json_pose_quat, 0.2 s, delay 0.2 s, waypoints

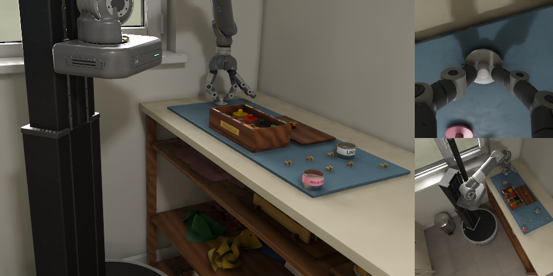R 205 634 42, 0 0 -100, 86 50 0, 17, tips 0 -21 176, 30 121 160, 0 19 178, -30 125 157. Base. Camera 737 -1137 516, -30 90 -33, 94 33 4
{"arm": {"position": [0.205, 0.634, 0.042], "rotation": [0.002, 0.498, 0.867, 0.000], "gripper": 0.017, "thumb": [0.000, -0.021, 0.176], "index": [0.030, 0.121, 0.160], "middle": [0.000, 0.019, 0.178], "ring": [-0.030, 0.125, 0.157]}, "base": [0.000, 0.000, 0.000]}

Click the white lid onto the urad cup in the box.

{"arm": {"position": [0.205, 0.633, 0.042], "rotation": [0.001, 0.501, 0.866, -0.001], "gripper": 0.000, "thumb": [0.000, -0.011, 0.172], "index": [0.030, 0.122, 0.160], "middle": [0.000, 0.004, 0.172], "ring": [-0.030, 0.121, 0.160]}, "base": [0.000, 0.000, 0.001]}
